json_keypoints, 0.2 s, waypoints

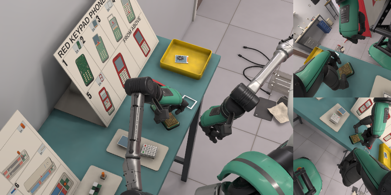R 314 48 11, -25 -13 -96, 86 44 -28, 0, tips 21 44 80, 17 48 125, 6 44 74, -10 40 66, -22 38 60. L 454 115 23, -1 1 -100, 10 99 1, 21, tips 17 -22 106, 17 -72 107, 6 -43 74, -10 -40 66, -21 -39 60. Base. Camera -148 690 1164, 49 -39 -78, -60 -80 2
{"right": {"points": [343.7, 63.6, 126.4, 305.3, 44.1, 13.9, 322.4, 52.8, 8.4], "thumb": [21.2, 44.3, 80.3], "index": [17.5, 48.1, 124.7], "middle": [6.3, 43.8, 74.1], "ring": [-10.2, 39.7, 66.0], "little": [-22.0, 38.5, 59.9]}, "left": {"points": [455.9, 113.6, 142.6, 456.3, 135.3, 22.8, 452.1, 94.5, 22.4], "thumb": [16.6, -21.7, 106.5], "index": [17.0, -72.0, 107.3], "middle": [6.2, -43.4, 74.3], "ring": [-10.0, -39.9, 66.1], "little": [-20.9, -38.9, 59.8]}, "base": [0.0, 0.0, 0.000]}

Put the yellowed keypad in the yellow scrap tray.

{"right": {"points": [343.8, 63.2, 126.5, 306.0, 44.6, 13.7, 323.2, 53.3, 8.3], "thumb": [21.2, 44.4, 80.3], "index": [17.0, 48.1, 124.8], "middle": [6.0, 43.6, 73.8], "ring": [-10.2, 39.8, 66.4], "little": [-22.3, 38.5, 61.1]}, "left": {"points": [456.1, 113.6, 135.2, 456.5, 135.4, 15.4, 452.3, 94.6, 15.0], "thumb": [16.6, -21.5, 106.5], "index": [17.2, -71.1, 107.2], "middle": [6.2, -43.4, 74.4], "ring": [-10.1, -39.9, 64.2], "little": [-20.6, -38.9, 59.9]}, "base": [0.0, 0.5, -0.001]}
